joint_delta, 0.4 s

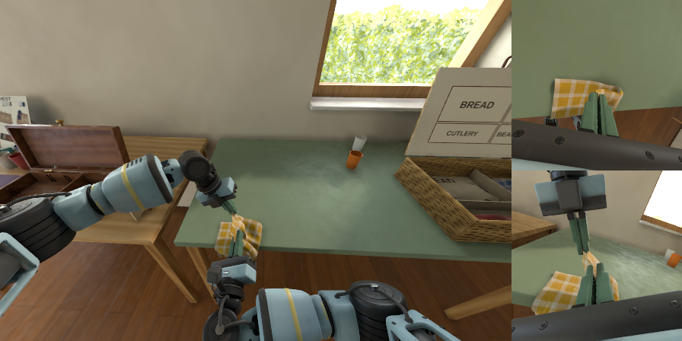R joints 68 2 -99 99 -47 -101 -119, 455 70 80, 100 0 0, 0 -87 50, 3. L joints 96 34 -77 91 87 -72 -127, 547 100 80, 4 -40 -91, 0 -91 40, 2. Torso joints 421. Base. Head 3 39. Camera 192 4 540, 78 4 -63, 5 -100 0

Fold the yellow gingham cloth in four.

R509459469431522496391497 L475521510491513518460502 B500500500
